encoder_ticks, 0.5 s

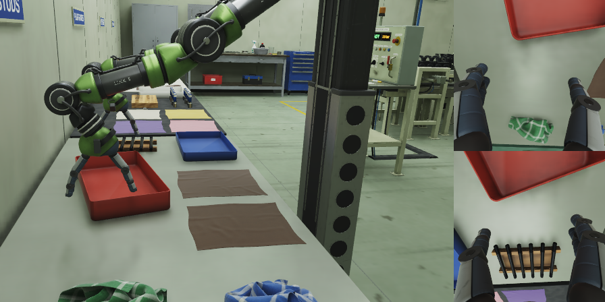R joints 6 43 33 -4 -116 -6, 621 -286 937, 0 0 -100, 100 0 0, 126, tips 0 -75 146, 12 74 147, -12 74 147. L joints 4 47 27 -3 -113 -4, 629 263 938, 0 0 -100, -100 0 0, 126, tips 0 75 145, 12 -74 147, -12 -74 147. Torso joints 785. Base. Camera 527 1216 1316, -21 -94 -29, -98 20 4
2115,2543,2423,2000,727,1975,126,0,-75,146,12,74,147,-12,74,147,2095,2579,2352,2015,759,1999,126,0,75,145,12,-74,147,-12,-74,147,785,0,0,2048

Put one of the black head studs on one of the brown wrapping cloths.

2116,2545,2418,2000,729,1975,126,0,-75,146,12,74,147,-12,74,147,2094,2581,2348,2016,761,2001,126,0,75,145,12,-74,147,-12,-74,147,785,6,-9,2049
